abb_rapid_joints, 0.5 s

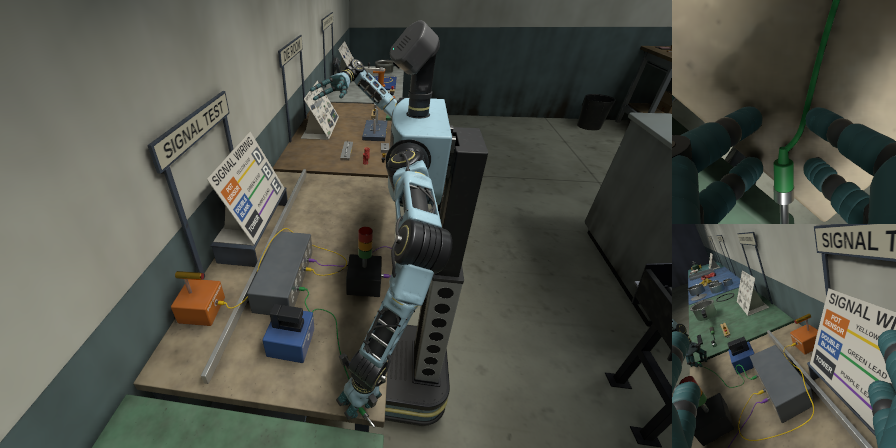R joints -4 60 44 100 -43 90 -128, 397 -367 542, 37 91 -16, 89 -40 -21, 112, tips 19 -66 131, 19 66 131, -19 66 131, -19 -66 131. L joints 72 99 -142 82 143 -24 -17, 152 580 18, 12 -12 -99, -72 -69 0, 26, tips 19 21 131, 19 -21 131, -19 -22 131, -19 21 131. Torso joints 894. Base. Camera 98 1082 973, 15 -79 -59, -98 -17 -3
T_ROB_R: MoveAbsJ [-3.9,59.8,43.8,100.0,-43.0,90.0,-128.2], vmax, fine, tool0;
T_ROB_R: g_MoveTo 111.7;
T_ROB_R: Set_thumb [18.6,-65.9,131.2];
T_ROB_R: Set_index [18.6,65.7,131.2];
T_ROB_R: Set_middle [-18.6,65.7,131.2];
T_ROB_R: Set_ring [-18.6,-65.7,131.2];
T_ROB_L: MoveAbsJ [71.6,99.3,-141.7,82.0,142.9,-23.9,-16.7], vmax, fine, tool0;
T_ROB_L: g_MoveTo 25.7;
T_ROB_L: Set_thumb [18.5,20.8,130.8];
T_ROB_L: Set_index [18.6,-21.1,131.1];
T_ROB_L: Set_middle [-18.6,-21.8,130.8];
T_ROB_L: Set_ring [-18.6,21.3,130.6];
Set_torso [893.9];
Set_base [0.0,0.0,0.0];

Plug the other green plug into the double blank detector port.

T_ROB_R: MoveAbsJ [-3.8,59.8,43.8,100.1,-43.0,89.9,-128.1], vmax, fine, tool0;
T_ROB_L: MoveAbsJ [72.8,99.2,-143.7,80.6,145.5,-24.3,-18.5], vmax, fine, tool0;
T_ROB_L: g_MoveTo 25.5;
T_ROB_L: Set_thumb [18.5,21.2,131.6];
T_ROB_L: Set_index [18.6,-20.7,131.2];
T_ROB_L: Set_middle [-18.6,-20.5,131.8];
T_ROB_L: Set_ring [-18.6,21.5,130.8];
Set_base [0.2,0.0,0.0];
